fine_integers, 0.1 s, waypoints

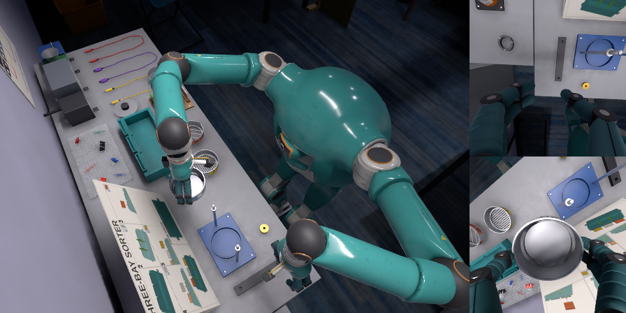R 517 -60 234, 0 -1 -100, 57 82 -1, 94, tips 0 -57 145, 12 55 147, -12 55 147. L 441 282 218, 0 0 -100, -9 -100 0, 40, tips 0 29 146, 12 -28 147, -12 -28 147. Base. Camera 648 343 1007, -32 -43 -84, -81 59 0
51708,-6000,23354,9414,29955,-137,9414,0,-5656,14535,1152,5486,14656,-1151,5451,14655,44121,28240,21793,-31346,1482,-59,3982,0,2906,14562,1151,-2786,14655,-1151,-2787,14655,0,0,0

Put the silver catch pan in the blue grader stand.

51067,-1806,23354,10842,29473,-138,7978,0,-4214,14567,1151,4427,14696,-1152,4313,14688,44190,28325,21759,-31367,1347,19,4001,0,2926,14541,1152,-2813,14633,-1152,-2813,14633,18,19,-3
